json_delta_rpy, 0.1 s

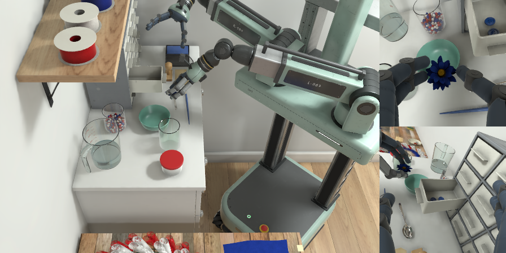R 309 -523 241, 90 29 -32, 40 -84 37, 126, tips 0 -75 146, 12 74 147, -12 74 147. L 434 -362 142, 59 -44 -68, -74 -62 -25, 36, tips 0 27 145, 12 -25 146, -12 -28 146. Camera 1140 398 1083, -49 -46 -74, -70 72 1

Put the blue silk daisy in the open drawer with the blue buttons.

{"left": {"position": {"x": 0.5, "y": -11.2, "z": 8.1}, "rotation": {"roll": 1.5, "pitch": -0.3, "yaw": -3.8}, "grip": 0.25}}
